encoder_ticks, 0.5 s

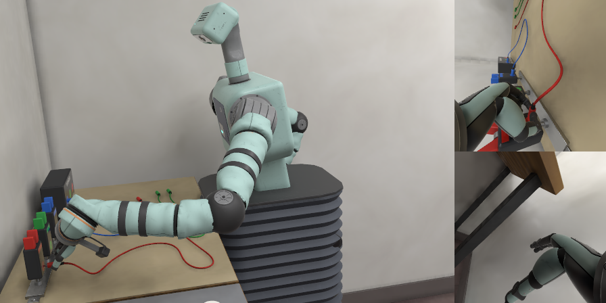R joints -55 19 -23 106 -85 -57 150, 64 -336 623, 32 -27 -91, 70 -58 42, 81, tips 13 -10 103, 18 89 104, 3 90 105. L joints 34 60 -16 84 116 -69 -80, 578 347 846, 58 0 -81, 0 100 0, 2, tips 15 -28 90, 15 -48 91, 6 -37 53. Torso joints 205. Base. Camera 346 1391 1358, -17 -95 -26, -98 19 -5
1417,2265,1787,3253,1079,1400,3753,81,13,-10,103,18,89,104,3,90,105,2432,2727,1866,2999,3370,1265,1143,2,15,-28,90,15,-48,91,6,-37,53,205,0,0,2048

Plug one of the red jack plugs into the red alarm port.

1418,2265,1787,3253,1080,1401,3751,81,13,-10,103,18,89,104,3,90,105,2457,2715,1858,2964,3373,1252,1133,0,17,-47,79,19,-31,80,6,-38,53,205,0,0,2048
